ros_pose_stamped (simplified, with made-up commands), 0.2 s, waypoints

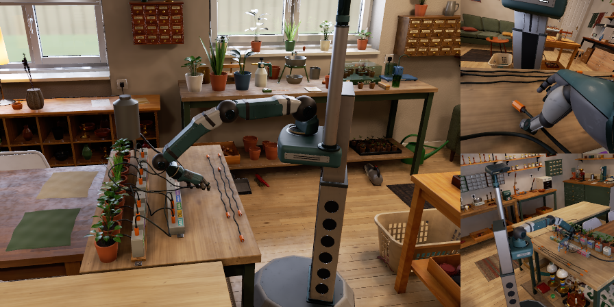R 493 169 19, -12 -52 -85, -99 14 5, 48, tips 15 4 124, 15 89 124, 6 44 74. Base. Camera -10 1789 909, 20 -90 -39, -98 -22 1
pose: {position: {x: 0.4931, y: 0.1686, z: 0.0189}, orientation: {x: 0.634, y: -0.722, z: 0.162, w: 0.225}}
gripper: {position: 0.0476}
thumb: {thumb_x: 0.0149, thumb_y: 0.0038, thumb_z: 0.1236}
index: {index_x: 0.0148, index_y: 0.0892, index_z: 0.1239}
middle: {middle_x: 0.0064, middle_y: 0.0436, middle_z: 0.0745}
base: {forward: 0.0000, left: 0.0000, turn_left: 0.000}

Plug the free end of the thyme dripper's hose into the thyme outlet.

pose: {position: {x: 0.4947, y: 0.1683, z: 0.0208}, orientation: {x: 0.635, y: -0.721, z: 0.163, w: 0.225}}
thumb: {thumb_x: 0.0149, thumb_y: 0.0039, thumb_z: 0.1236}
index: {index_x: 0.0149, index_y: 0.0894, index_z: 0.1241}
middle: {middle_x: 0.0064, middle_y: 0.0438, middle_z: 0.0741}
base: {forward: 0.0002, left: 0.0000, turn_left: 0.000}
